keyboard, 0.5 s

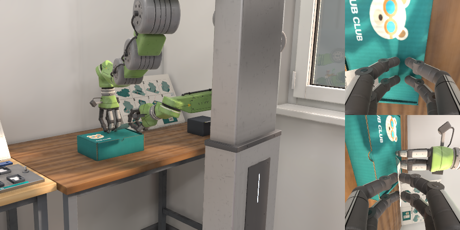R -154 375 1638, -62 37 69, -25 -93 28, 0, tips 19 -12 144, 18 1 143, -18 2 144, -18 -11 145. L -265 433 1721, 5 100 -3, -67 6 74, 8, tips 19 11 146, 18 -12 147, -18 -11 146, -18 12 146. Base. Camera 1324, 0 21 98, 100 -2 0

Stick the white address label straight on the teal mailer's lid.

R> a1 r6 w1 i2 j2 L> z9
